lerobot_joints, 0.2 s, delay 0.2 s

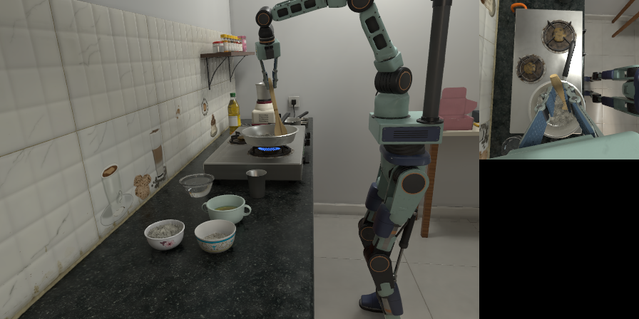R joints -43 27 -48 83 1 78 -109, 529 -8 379, -1 -33 -95, -95 -28 10, 20. Torso joints 445. Base. Camera 333 1489 501, 22 -93 -29, -97 -21 -6
{"j1.pos": -42.9, "j2.pos": 27.0, "j3.pos": -47.9, "j4.pos": 82.9, "j5.pos": 0.7, "j6.pos": 78.2, "j7.pos": -109.1, "grip.pos": 15, "t1.pos": 444.5, "forward.pos": 0.0, "left.pos": 0.0, "turn_left.pos": 0.0}

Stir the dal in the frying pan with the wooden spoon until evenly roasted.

{"j1.pos": -41.4, "j2.pos": 26.6, "j3.pos": -45.6, "j4.pos": 83.3, "j5.pos": 8.4, "j6.pos": 75.2, "j7.pos": -104.0, "grip.pos": 0, "t1.pos": 444.5, "forward.pos": 0.0, "left.pos": 0.1, "turn_left.pos": 0.0}
